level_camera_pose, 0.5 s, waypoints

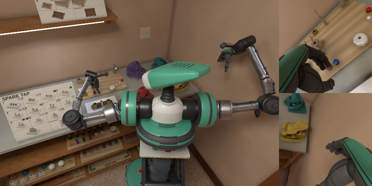R 527 533 884, 0 100 0, 2 0 100, 96, tips 15 -12 123, 21 106 124, 4 106 125, -13 107 122, -28 104 102. L -333 807 988, 1 100 -1, 28 -1 -96, 29, tips 15 -25 124, 24 -68 125, 6 -69 125, -10 -40 66, -21 -39 59. Base. Camera 920, 0 66 75, 100 0 0
R632633471500600500502500600096t500500500i500500500m500500500r500500500l500500500 L417702497501600499528499404029t500500500i500500500m500500500r500500500l500500500 B500500500

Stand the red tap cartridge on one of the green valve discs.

L405706509500600500562500421028i500501500
